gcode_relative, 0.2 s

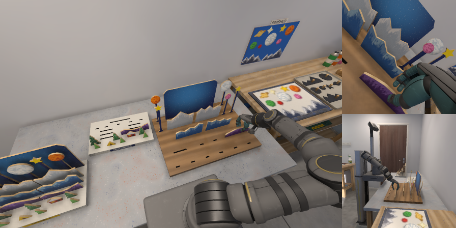R 365 -365 93, 0 1 -100, 100 1 0, 17, tips 13 24 105, 18 55 106, 4 54 106. Base. Head -18 49. Camera 17 132 760, 62 -20 -76, -31 -95 0

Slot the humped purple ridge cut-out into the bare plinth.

G91 G1 X0.0 Y-0.2 Z-0.1 A0.0 B0.0 C0.0 S17.7
M100 (base) 8.9 -5.1 -0.1
